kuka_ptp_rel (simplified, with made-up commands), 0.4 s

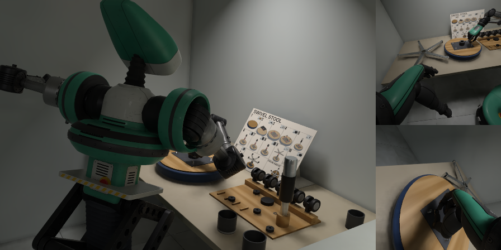R joints 60 13 -43 76 61 -74 -51, 589 23 95, 12 0 -99, 8 100 1, 3, tips 18 33 107, 19 58 107, 6 45 64, -10 41 58, -22 41 53. L joints 79 110 -79 88 147 -68 -45, 371 524 229, -15 -46 -88, -96 29 0, 96, tips 15 12 123, 21 -106 124, 4 -106 125, -12 -107 122, -28 -104 102. Torso joints 142. Base. Camera -911 -765 761, 84 47 -29, 50 -86 5

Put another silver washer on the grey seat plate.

R: PTP_REL {A1 -1.55, A2 0.03, A3 -0.52, A4 0.37, A5 -0.72, A6 1.32, A7 -0.14}
R: GRIP(0.0)
L: PTP_REL {A1 0.00, A2 0.03, A3 0.02, A4 0.05, A5 -0.02, A6 0.02, A7 0.03}
